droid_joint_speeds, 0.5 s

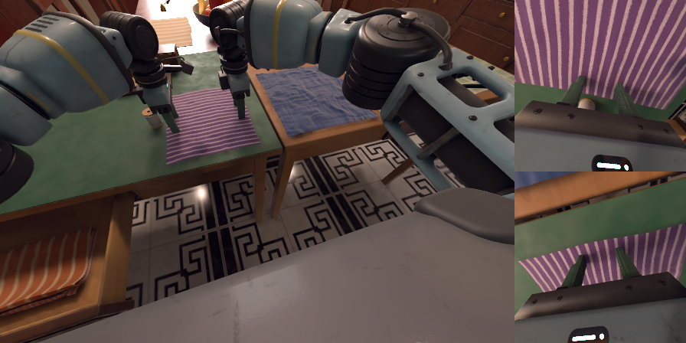R joints 132 8 -102 48 -78 85 -51, 680 -101 793, 0 1 -100, -100 1 0, 53. L joints 127 8 -89 47 90 -91 -51, 679 96 793, 0 0 -100, -100 0 0, 55. Torso joints 253. Base. Camera 225 -21 1139, 52 -16 -84, -30 -96 0

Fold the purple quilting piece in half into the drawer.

[0.00, 0.00, 0.00, 0.00, 0.00, 0.00, 0.00, 0.63, 0.00, 0.01, 0.00, 0.01, 0.00, 0.01, 0.00, 0.63, 0.000, 0.000, 0.000, 0.000]
